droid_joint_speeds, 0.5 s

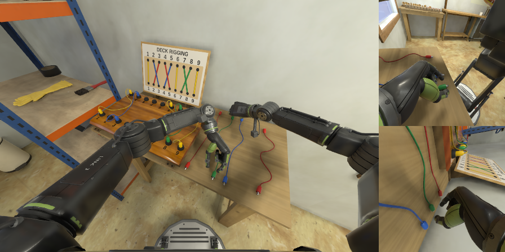R joints 76 51 -90 82 71 -23 -44, 657 -269 45, 65 -25 -72, 36 93 0, 16, tips 15 25 125, 15 68 125, 7 44 74, -10 40 66, -22 39 59. L joints 72 -5 -85 53 126 -96 -43, 334 -99 52, -62 31 -72, 44 90 0, 15, tips 15 -26 124, 15 -68 125, 6 -43 74, -10 -41 66, -21 -39 59. Torso joints 414. Base. Head 0 46. Camera 103 -5 525, 70 0 -72, 0 -100 0

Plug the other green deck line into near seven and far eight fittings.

[0.00, 0.00, 0.00, 0.00, 0.01, 0.00, -0.01, 0.84, 0.000, 0.000, 0.000, 0.000, 0.000, 0.000, 0.000, 0.000, 0.000, 0.000, 0.000, 0.000, 0.000, 0.000, 0.000, 0.00, 0.00, 0.00, -0.01, 0.00, 0.00, 0.00, 0.84, 0.000, 0.000, 0.000, 0.000, 0.000, 0.000, 0.000, 0.000, 0.000, 0.000, 0.000, 0.000, 0.000, 0.000, 0.000, 0.000, 0.000, -0.001, 0.001, 0.00, 0.00]
